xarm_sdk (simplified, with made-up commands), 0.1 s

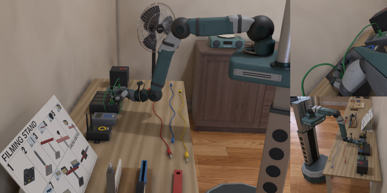R 720 194 80, 61 76 -22, 78 -63 1, 0, tips 21 36 105, 20 51 108, 7 44 66. Base. Camera -105 1453 698, 41 -83 -38, -90 -44 1
arm.set_servo_cartesian([719.8, 194.2, 80.1, 178.5, -77.4, 52.6])
arm.set_gripper_position(0)
arm.move_thumb(20.5, 36.5, 105.3)
arm.move_index(19.8, 51.0, 107.8)
arm.move_middle(6.6, 43.7, 66.3)
base.move(0.0, 0.0, 0.0)

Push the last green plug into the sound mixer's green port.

arm.set_servo_cartesian([717.8, 194.1, 63.5, 180.2, -77.0, 51.0])
arm.move_thumb(19.1, 48.1, 99.4)
arm.move_index(22.4, 39.2, 98.8)
arm.move_middle(6.6, 43.7, 64.2)
